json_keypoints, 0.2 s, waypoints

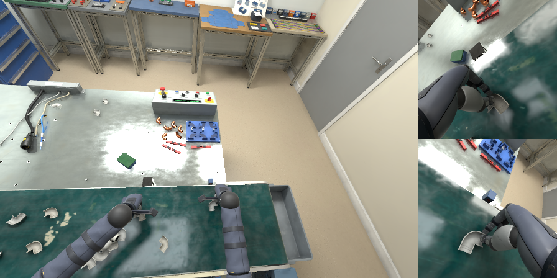R 707 -364 151, -22 0 -97, 97 -7 -22, 0, tips 15 39 125, 16 54 126, 6 44 68, -10 41 61, -21 40 55. L 665 -8 151, -22 1 -97, -97 -3 22, 0, tips 15 -39 125, 16 -54 126, 6 -44 69, -10 -41 61, -22 -40 55. Base. Camera 492 -205 1011, 55 -13 -83, -4 -99 13
{"right": {"points": [733.5, -363.6, 268.3, 696.8, -363.4, 153.6, 716.3, -364.8, 149.2], "thumb": [15.0, 39.3, 124.9], "index": [16.2, 54.4, 126.1], "middle": [6.4, 43.6, 68.4], "ring": [-9.8, 41.0, 60.7], "little": [-21.3, 40.3, 54.9]}, "left": {"points": [691.9, -9.9, 268.2, 655.5, -8.6, 153.4, 675.0, -7.9, 149.0], "thumb": [14.6, -39.2, 124.7], "index": [16.4, -53.9, 126.0], "middle": [6.3, -43.7, 68.7], "ring": [-9.7, -40.9, 61.1], "little": [-21.7, -40.2, 55.3]}, "base": [0.0, 0.0, 0.000]}

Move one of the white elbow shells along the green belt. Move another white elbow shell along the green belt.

{"right": {"points": [733.4, -363.2, 275.7, 697.0, -362.3, 160.9, 716.4, -363.8, 156.5], "thumb": [15.0, 35.8, 124.9], "index": [15.7, 57.9, 126.1], "middle": [6.4, 43.6, 68.6], "ring": [-9.9, 41.2, 60.5], "little": [-20.9, 40.3, 54.8]}, "left": {"points": [691.4, -9.2, 273.9, 655.0, -7.9, 159.2, 674.5, -7.1, 154.7], "thumb": [14.6, -35.7, 124.7], "index": [15.9, -58.4, 126.0], "middle": [6.2, -43.7, 69.4], "ring": [-9.8, -40.6, 61.7], "little": [-21.0, -39.8, 55.4]}}
